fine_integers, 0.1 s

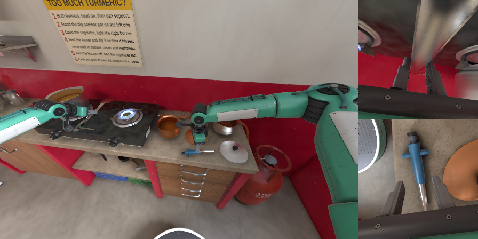R 534 -96 855, 0 -1 -100, 100 7 0, 45. L 727 511 938, 76 -13 -64, 17 99 0, 25. Base. Head -1 40. Camera 141 0 1369, 76 -1 -65, -2 -100 0
53433,-9618,85548,21371,22856,-114,4529,72661,51132,93776,1936,22612,-948,2461,0,0,0,-180,6984

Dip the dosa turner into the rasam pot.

53243,-12497,89498,20453,23673,-128,4529,69373,47750,95539,2225,22595,-1103,0,6,-1,-1,-172,6985
